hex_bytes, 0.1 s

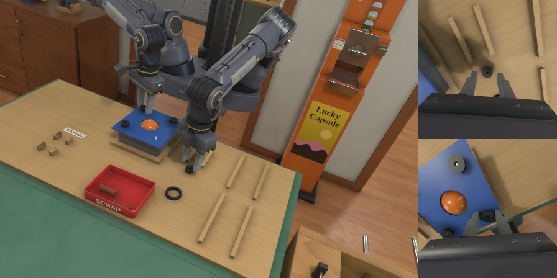R -105 543 856, 0 100 0, -70 0 71, 33. L 58 582 671, 0 100 1, 68 0 -74, 40. Base. Camera 634, 11 59 80, 98 -18 0

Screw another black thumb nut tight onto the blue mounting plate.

7F97F9808810810518B30800800800800800800A1B800800800
